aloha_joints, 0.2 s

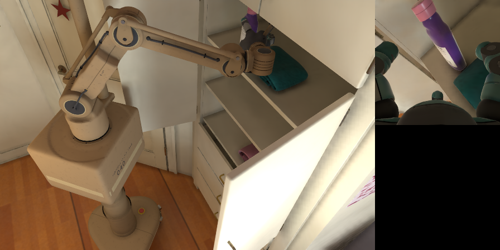R joints -16 39 109 79 92 59, 585 385 1561, -31 93 -19, 53 0 -85, 114, tips 0 -68 120, 58 33 120, -59 34 120. Torso joints 431. Camera 680 -637 2171, -22 63 -74, 95 32 -1
[-0.285, 0.679, 1.896, 1.377, 1.603, 1.037, 0.86, 0.000, -0.068, 0.120, 0.058, 0.033, 0.120, -0.059, 0.034, 0.120, 0.431]

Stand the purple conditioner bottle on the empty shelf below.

[-0.308, 0.681, 1.899, 1.377, 1.581, 1.042, 0.86, 0.000, -0.067, 0.120, 0.058, 0.034, 0.120, -0.059, 0.034, 0.120, 0.431]
